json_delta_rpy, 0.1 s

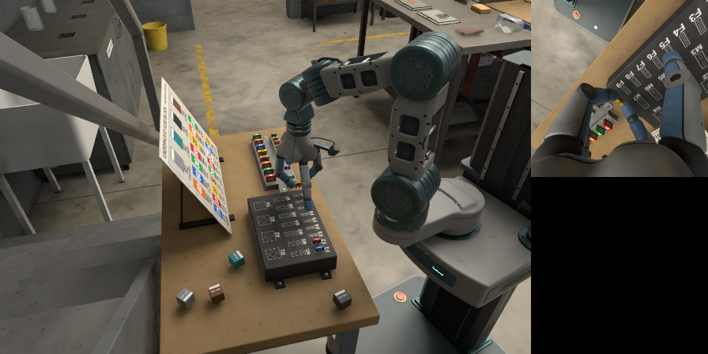R 339 -261 86, 0 -1 -100, 96 -27 0, 14, tips 0 -16 156, 98 0 156, 0 17 157, -98 0 156. Base. Camera 760 437 745, -33 -71 -62, -89 46 -5

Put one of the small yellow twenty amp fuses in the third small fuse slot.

{"arm": {"position": {"x": 6.9, "y": 22.7, "z": 0.0}, "grip": 0.00}}
